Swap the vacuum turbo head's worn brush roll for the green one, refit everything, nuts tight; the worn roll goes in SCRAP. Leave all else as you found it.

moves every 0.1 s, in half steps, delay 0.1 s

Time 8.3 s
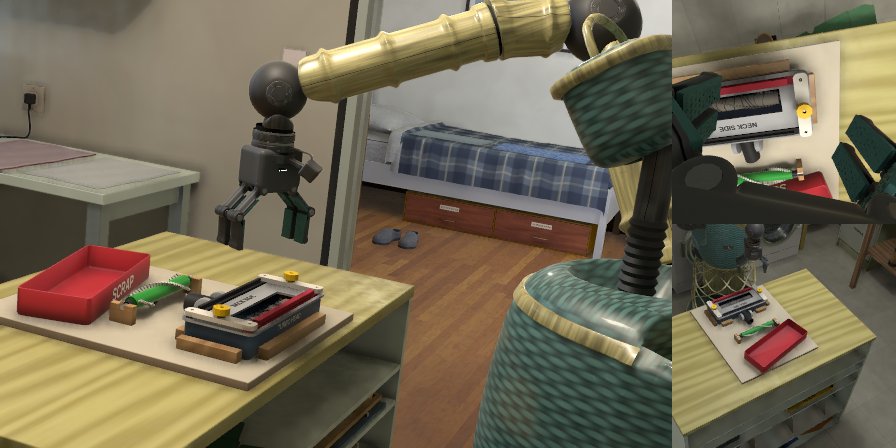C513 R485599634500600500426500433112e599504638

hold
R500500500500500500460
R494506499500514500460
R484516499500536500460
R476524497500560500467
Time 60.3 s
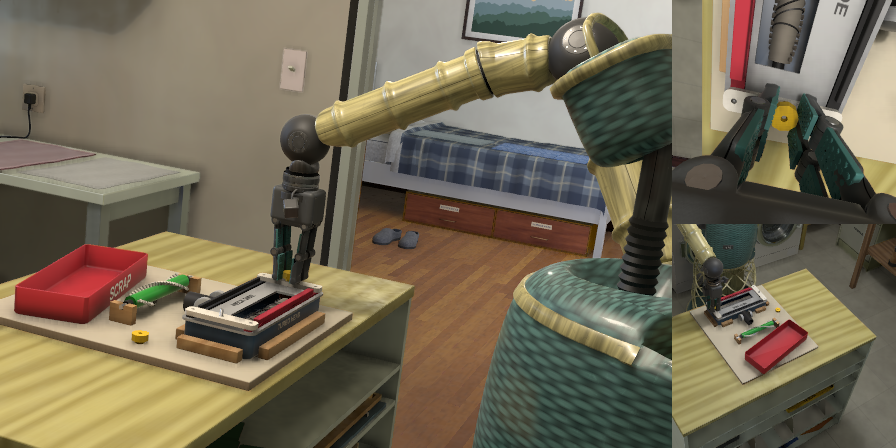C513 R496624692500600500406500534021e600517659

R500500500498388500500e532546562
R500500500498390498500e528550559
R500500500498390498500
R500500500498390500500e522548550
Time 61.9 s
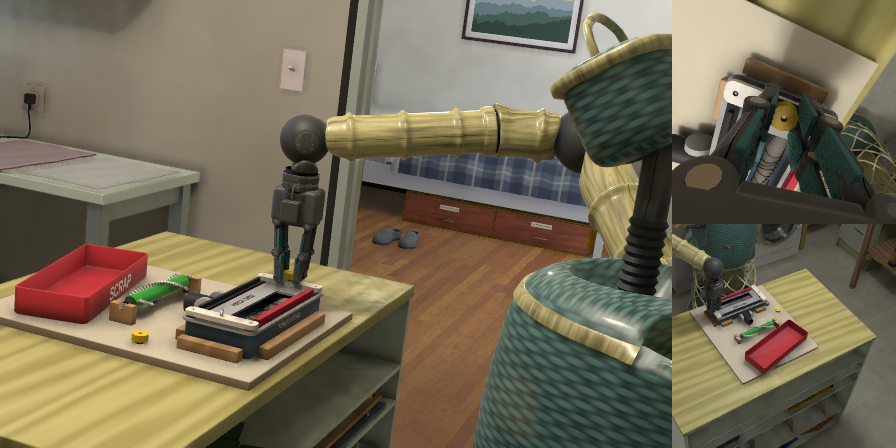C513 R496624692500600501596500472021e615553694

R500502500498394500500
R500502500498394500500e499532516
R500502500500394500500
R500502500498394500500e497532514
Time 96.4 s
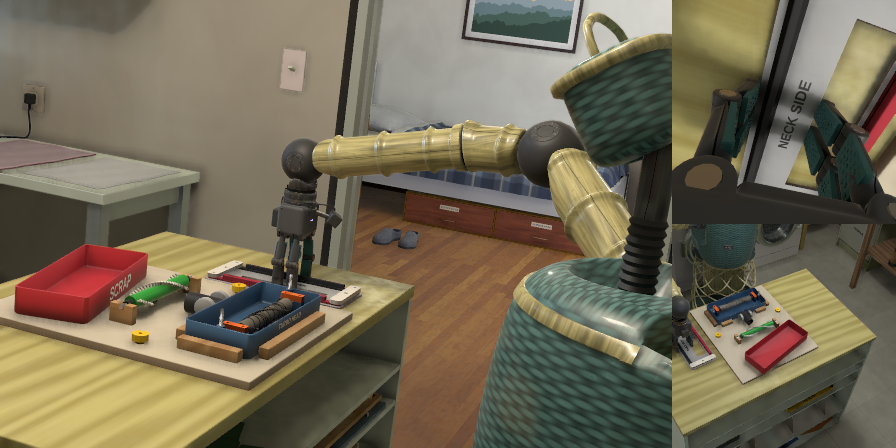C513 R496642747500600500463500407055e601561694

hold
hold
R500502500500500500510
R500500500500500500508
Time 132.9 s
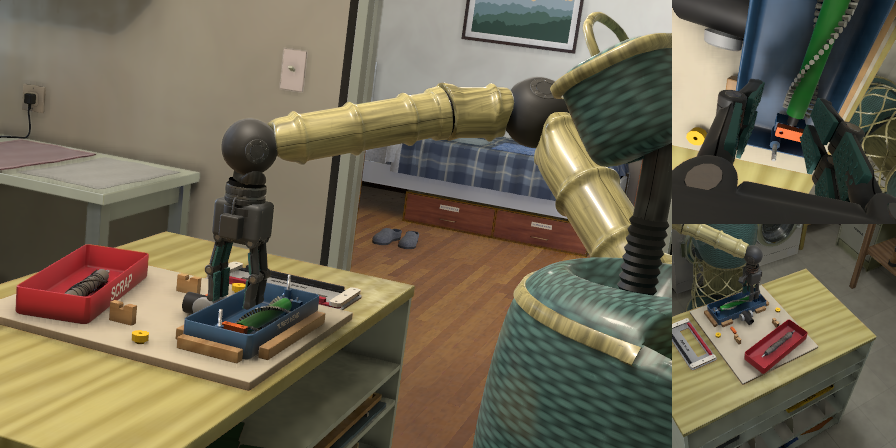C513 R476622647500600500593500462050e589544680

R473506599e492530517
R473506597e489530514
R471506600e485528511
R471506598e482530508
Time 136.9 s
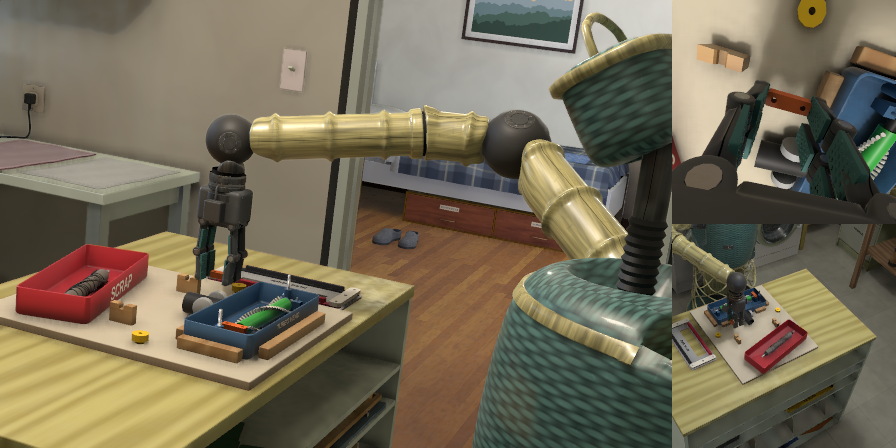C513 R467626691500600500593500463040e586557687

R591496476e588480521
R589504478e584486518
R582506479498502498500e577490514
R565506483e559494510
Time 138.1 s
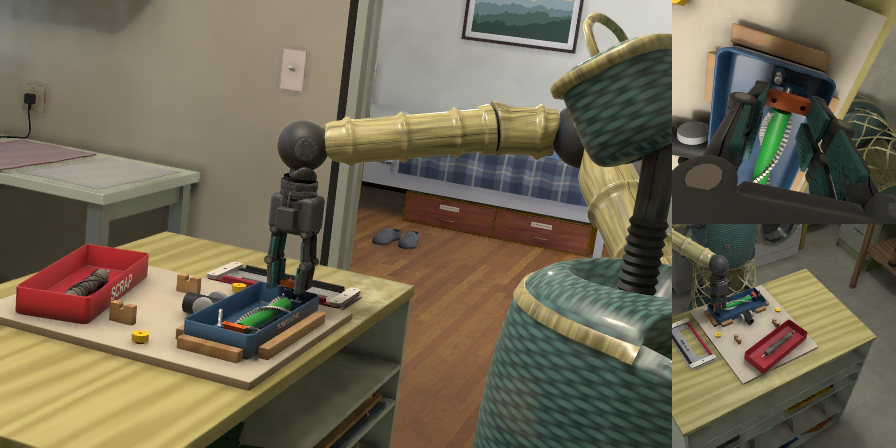C513 R496626683500600500593500462039e614551692

R498514498
R502510500
R502508502
R500510502
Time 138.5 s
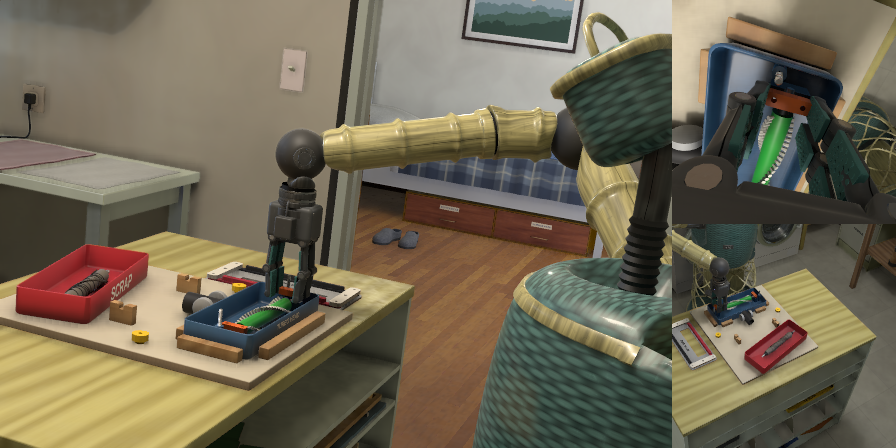C513 R496629682500600500593500463039e613552692

R500512500
hold
hold
R500502500500498500500
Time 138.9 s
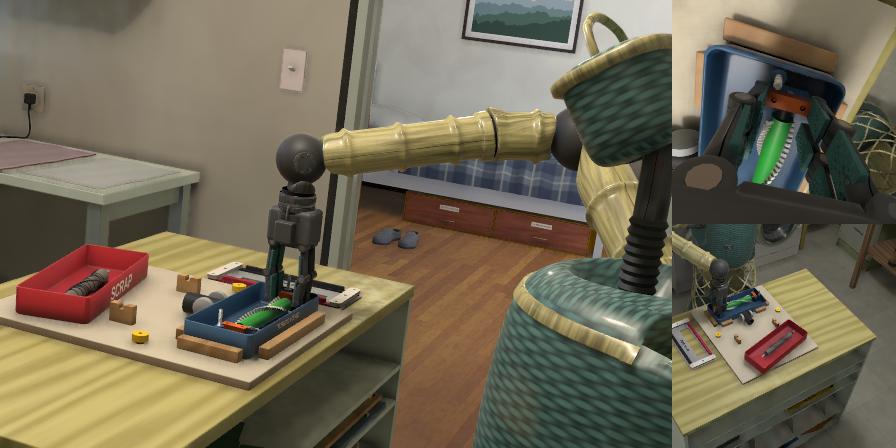C513 R496631683500600500593500463039e613552693

hold
R500502500500500500500
R500502500500500500510
R500502500500500500508
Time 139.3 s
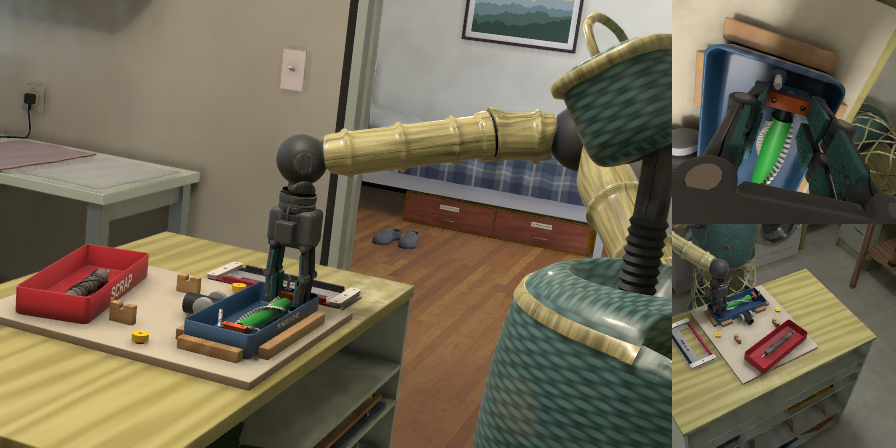C513 R496631683500600500593500463039e613552693

hold
hold
R498496500
R498482500
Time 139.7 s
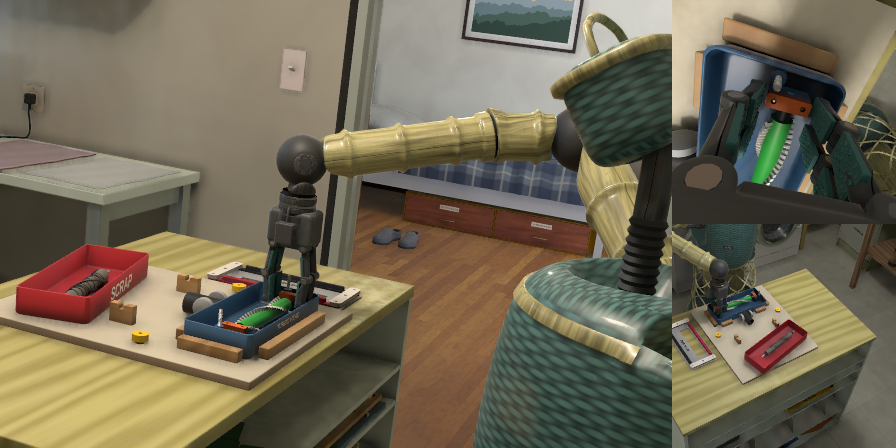C513 R496631683500600500593500463047e613552693

R500466500500504500500
R501446506500518500500e508482491
R502438521500534500500e509478488
R504452556500550500500e510480490
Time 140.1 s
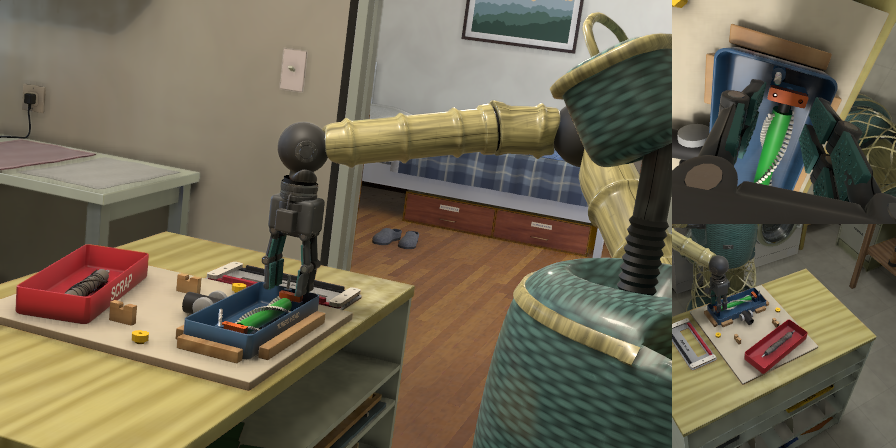C513 R496624683500600500591500458047e614550691

R508470588500560500500e509490496
R509488604500566500500e504498499
R508496608500566500500e498500500
R508498606502566498500e494504501
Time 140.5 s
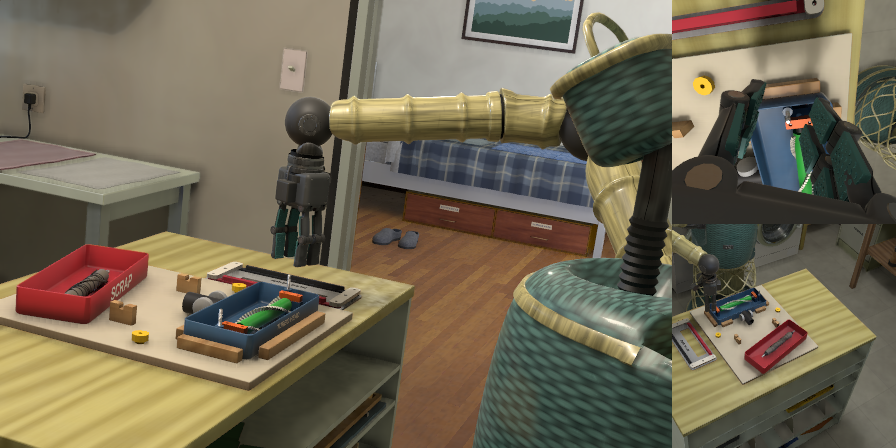C513 R498617700500600500565500424047e616547690

R508500606502568498500e489506502
R508506606502568500500e485508503
R508510608502566500500e481512504
R507522602502566500500e476518505
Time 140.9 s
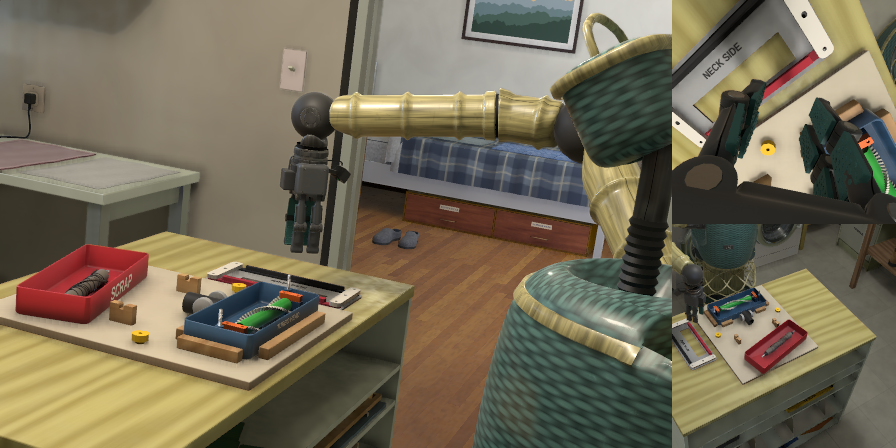C513 R500617724500600499519499402047e614549691

R507536593502564500500e474522507
R506550567502554498500e479524510
R502558537502542498500
R499538514502524500500
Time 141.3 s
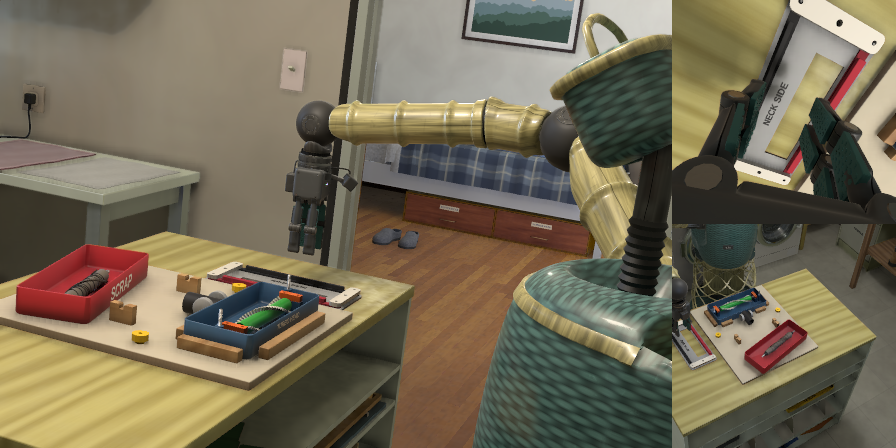C513 R502624743500600499473499404047e609554692

R500514502
hold
hold
R500500500500500500527
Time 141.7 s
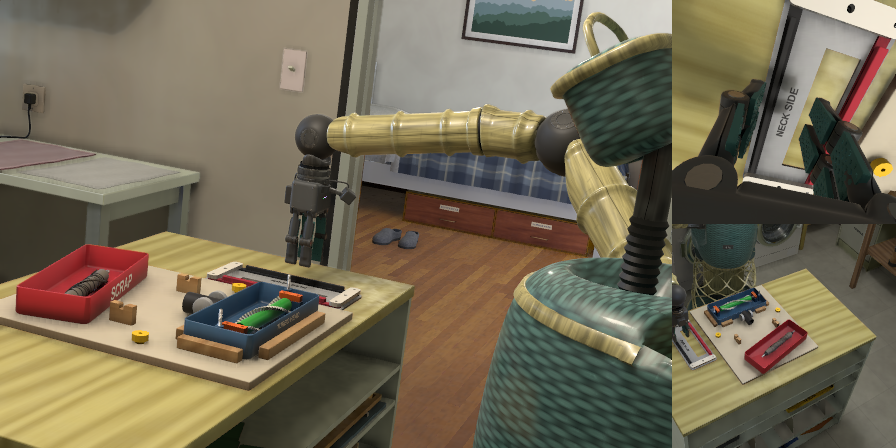C513 R502629745500600500462500407047e608555693

hold
R500498498
R498498498
R496500499
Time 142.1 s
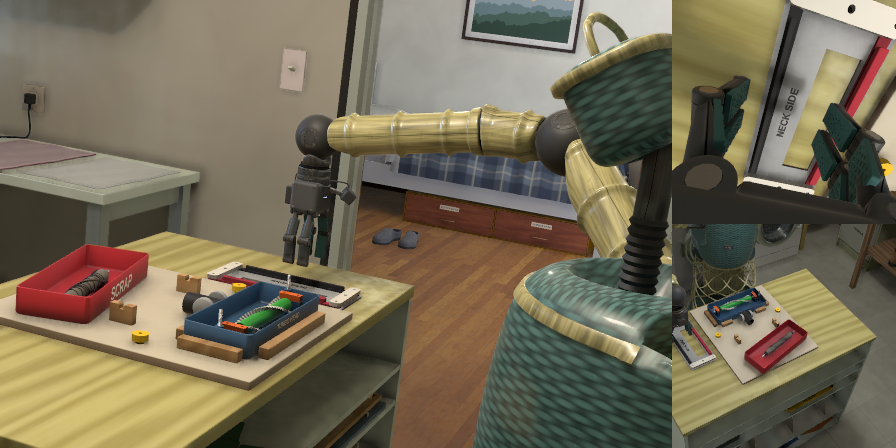C513 R502629745500600500462500407074e608555693

R489508502
R480518506502498500500
R476536507
R478548508
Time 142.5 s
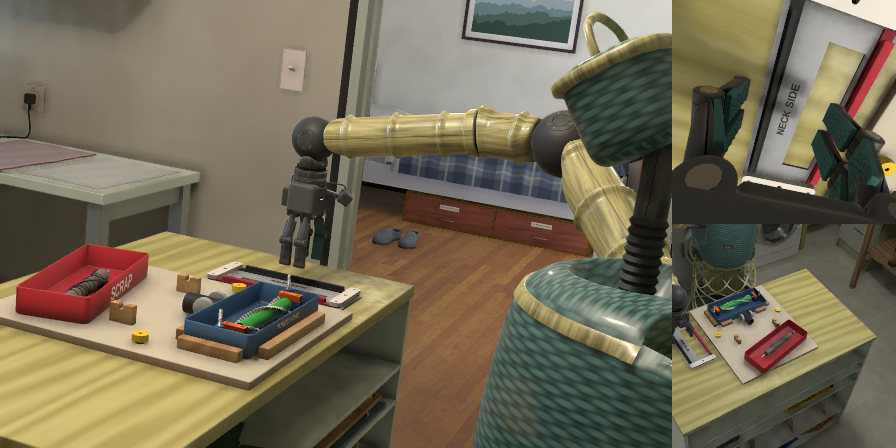C513 R500631746500600500463500407074e605556693

R487546505
R496536501
R500524498
R500516500e503512507
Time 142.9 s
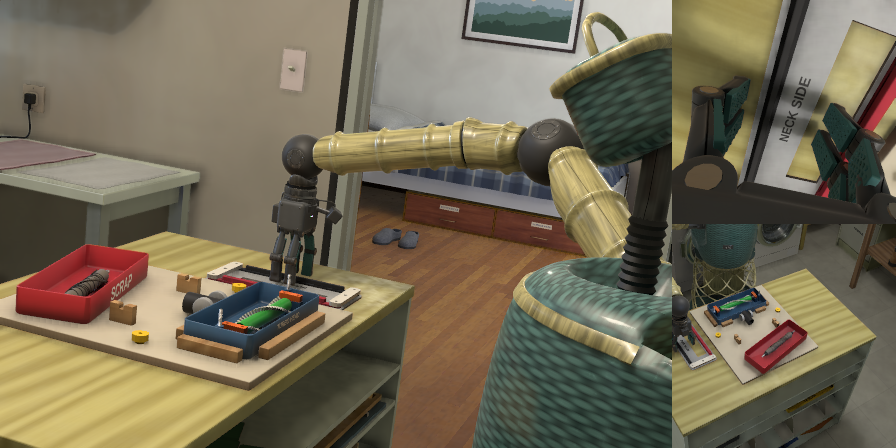C513 R496640747500600500463500407074e601561694

R500508500
hold
hold
hold
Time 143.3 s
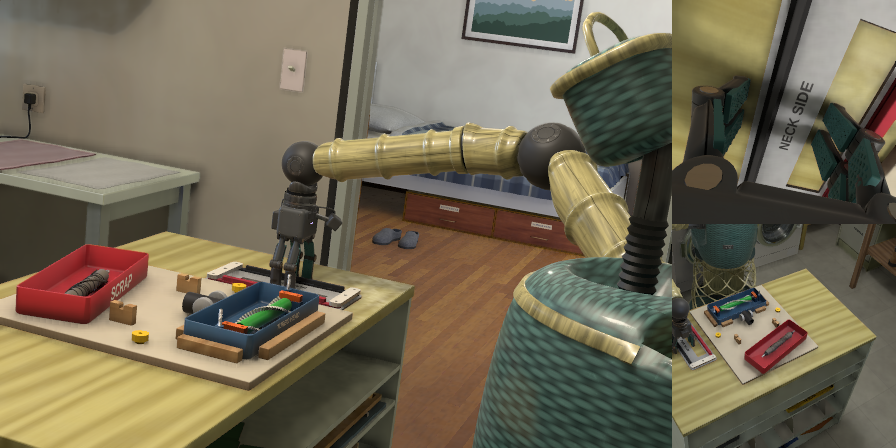C513 R496643747500600500463500407074e602562695

R500500500500500500460
R500500500500500500460
R500500498500500500460
R500502500500500500460
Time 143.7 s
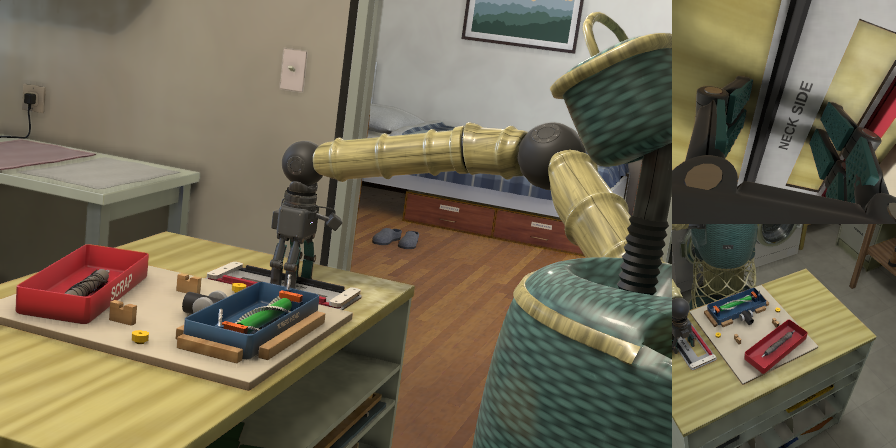C513 R496643747500600500463500407062e602562695

R500504500500500500490
R500504500500500500490
R500502500500500500490
R500496500
R500486500
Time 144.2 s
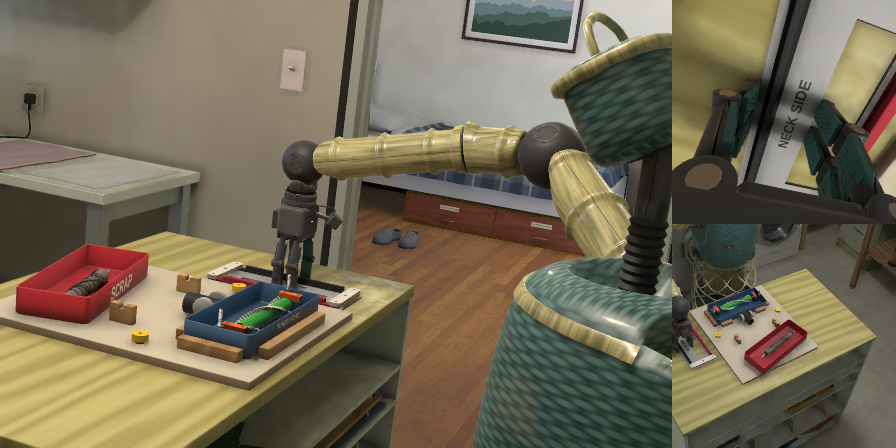C513 R496643747500600500463500407055e602562695

R500472500
R498460498500498500500
R498444498500490500500
R499430494500480500500e504482493
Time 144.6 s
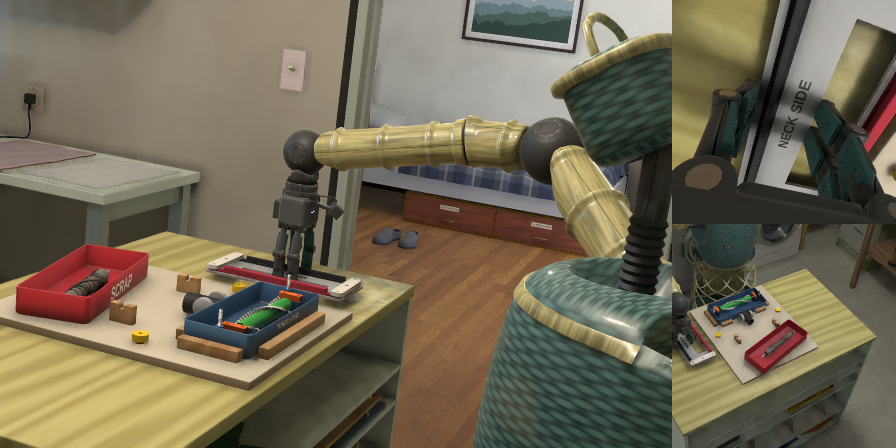C513 R496638747500600500464500407055e602560694

R495420476500468500500e506478491
R489420457500458500500
R482436431500454500500
R477456413498454498500
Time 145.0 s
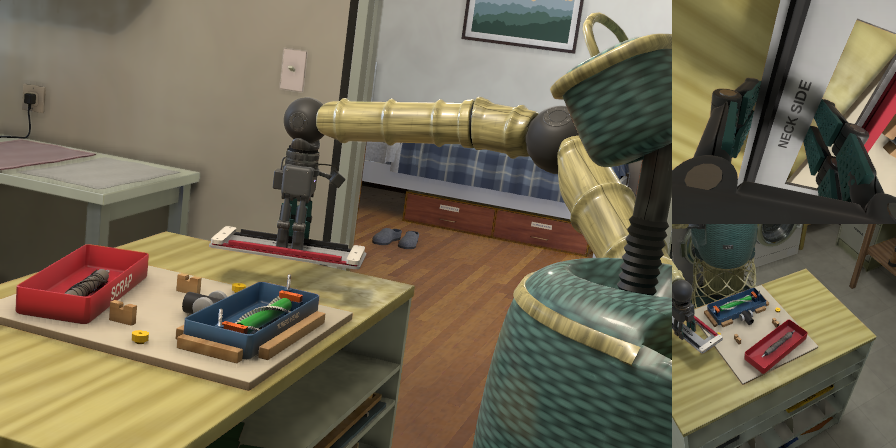C513 R495620741499600501490501400055e603554691

R477474405498454498500e504480489
R476484403498456500500e506486493
R476490401498456502500e502488492
R474494400498454500500e496490491
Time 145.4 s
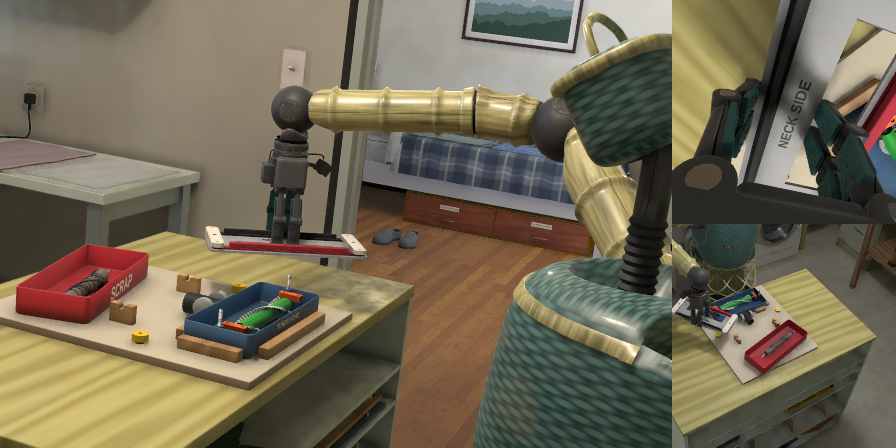C513 R490615720500600501525501403055e604549689

R474498400498454500500e490492492
R474498400498456500500e488492491
R476500401498456500500e485494493
R476500399498454500500e481494492
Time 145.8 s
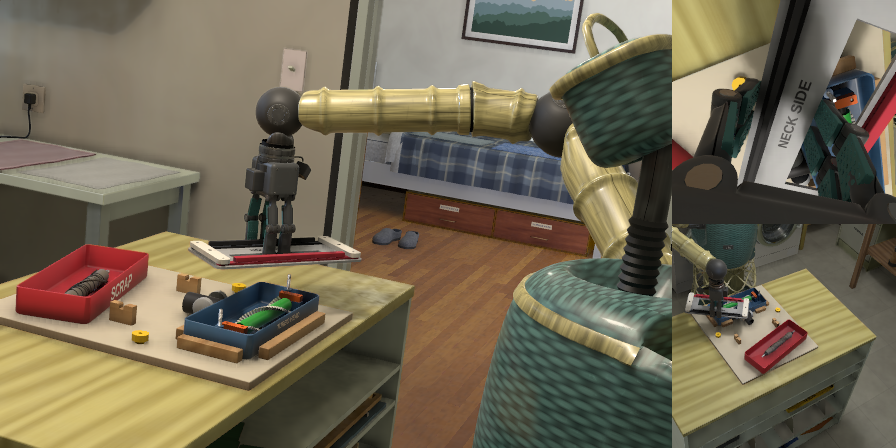C513 R484614698500600501557501418055e603546686

R476500401498454500500e478496489
R476500403498456500500e474498488
R477502407498456500500e471500490
R477506413498456500500e471502492
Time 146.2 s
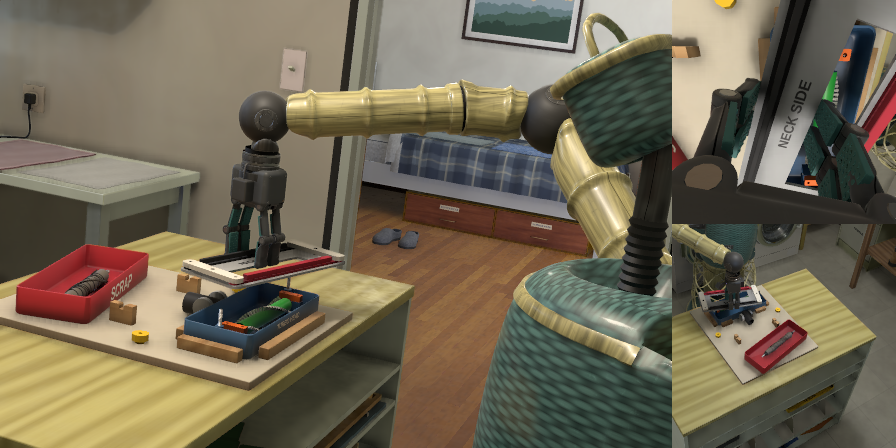C513 R478615677500600501581500442055e598545684

R485516437498464500500e478508497
R491520463498476500500e485512501
R497514487
R498504498500498500500
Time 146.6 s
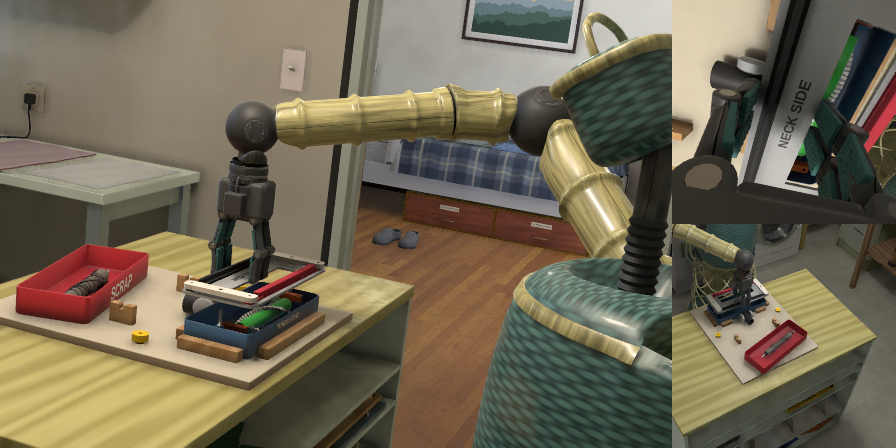C513 R476618666500600500593500462055e593546683

hold
hold
R502506500
R504516501
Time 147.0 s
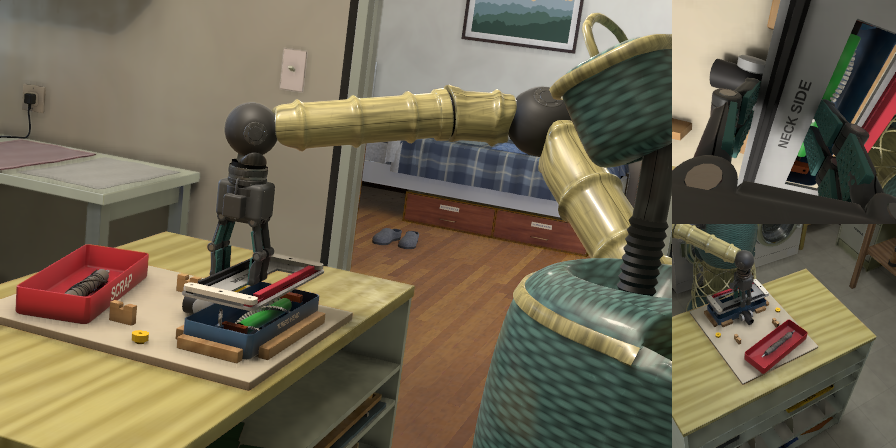C513 R475618665500600500593500463055e592547683

R504516501
R502512502
R500510500
R498510500
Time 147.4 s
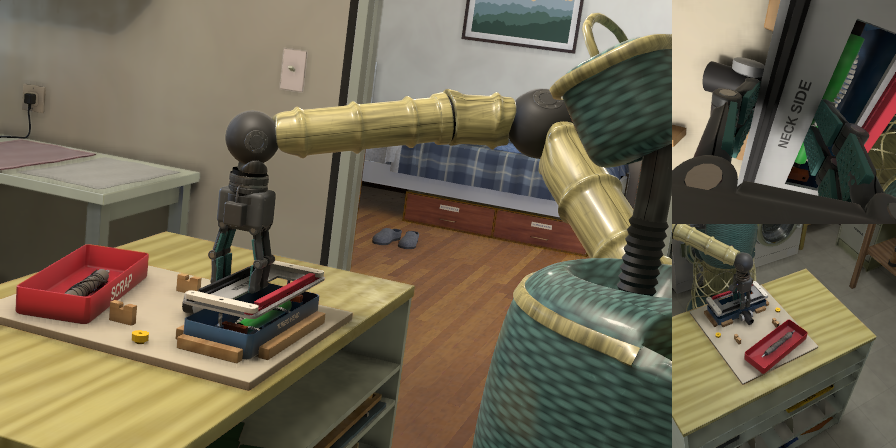C513 R476622666500600500593500463055e593548684

R500506500
hold
hold
hold
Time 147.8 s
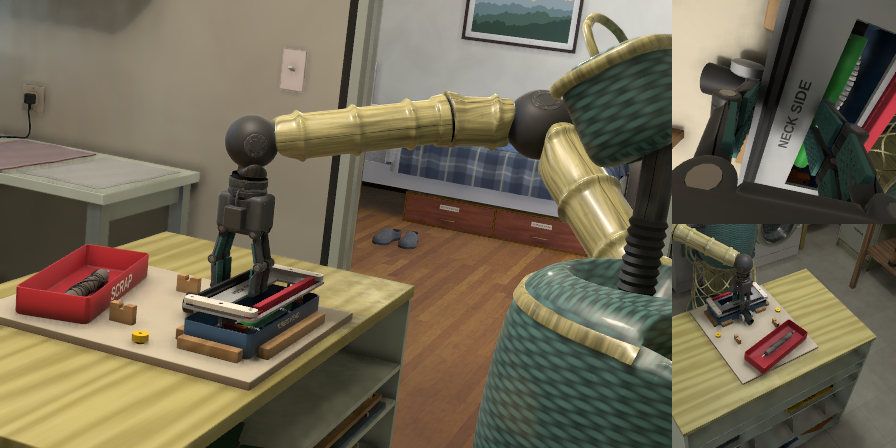C513 R476623666500600500593500463055e592548684

R498504498
R500508498
R500512500
R500514500
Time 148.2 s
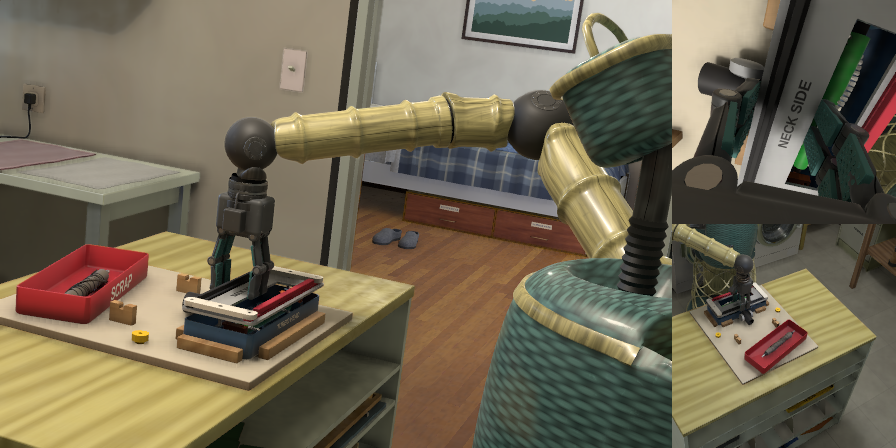C513 R476624666500600500593500463055e592548684

R500516498
R500512498e500512508
R500508500e500512508
R500506500e501506504
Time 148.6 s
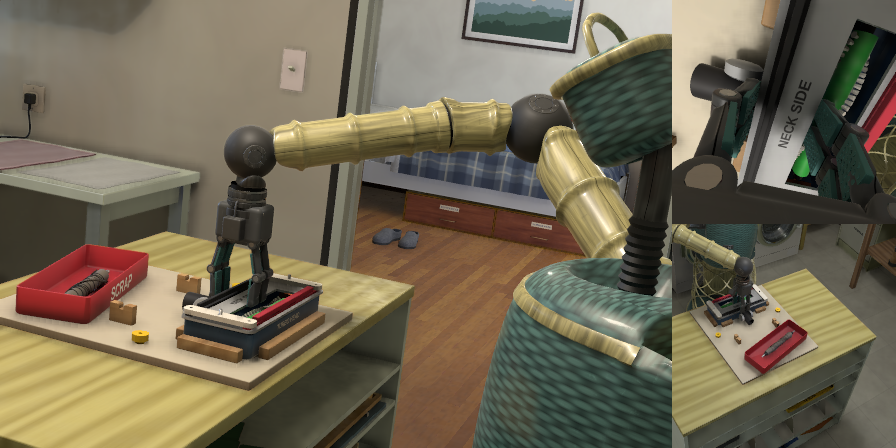C513 R476628666500600500593500463055e592550685

R500504500e502500500
R500502498500500500500
hold
hold
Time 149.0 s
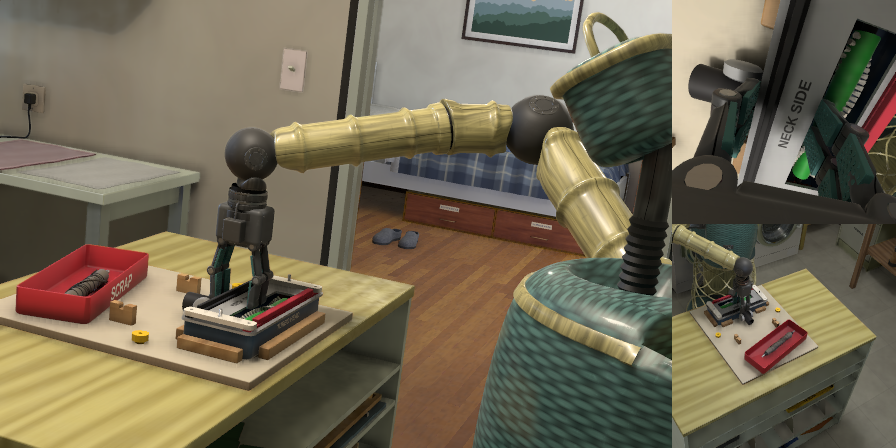C513 R476628666500600500593500463055e592550686

R500502500500500500510
R500502500500500500508
hold
hold
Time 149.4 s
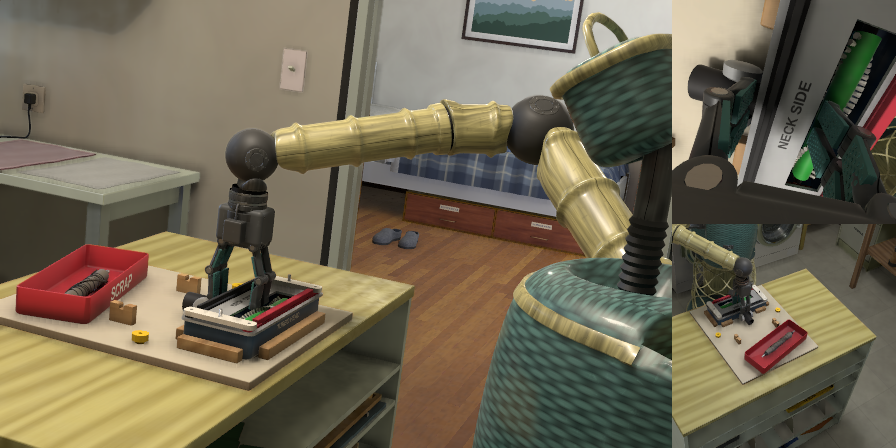C513 R476629666499600500593501463064e592550686

R498490500
R498474500
R500454502500488500500
R500438510500466500500
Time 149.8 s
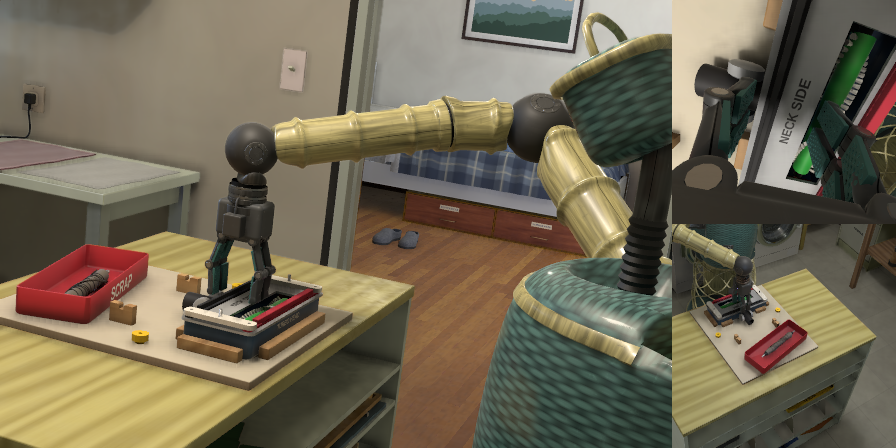C513 R476625666500600500593501464064e592549685

R499440535500446500500e508510510
R496456569500430500500e506530522
R495478593498420500500e502542527
R493490603500418500500e499546526
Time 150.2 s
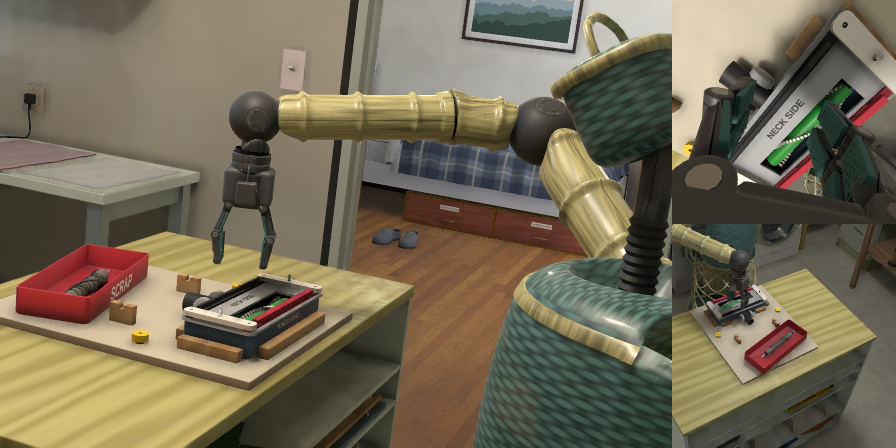C513 R475613676500600500600500508064e594551687

R493500601500418500500e495548523
R495506603502418500500e493546521
R493518601502418500500e488546518
R494536595502414502500e488550520
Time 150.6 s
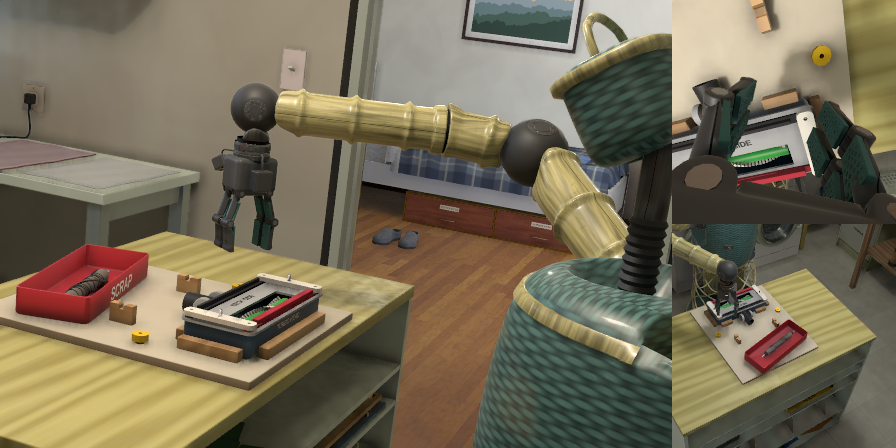C513 R474613699500600500577500564064e593561692

R494554578502418502500e490554520
R498558549502432500500
R498550518502450500500
R500526500502474500500
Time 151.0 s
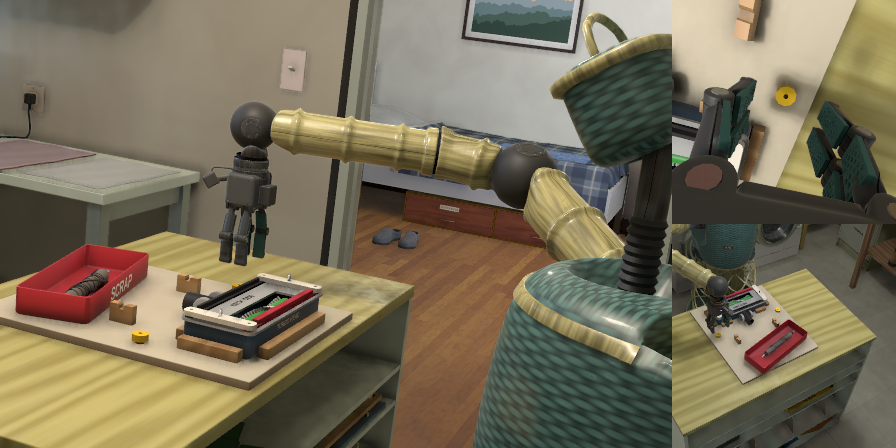C513 R473624713500600499531500595064e591572696

hold
hold
hold
R498516500500500500482
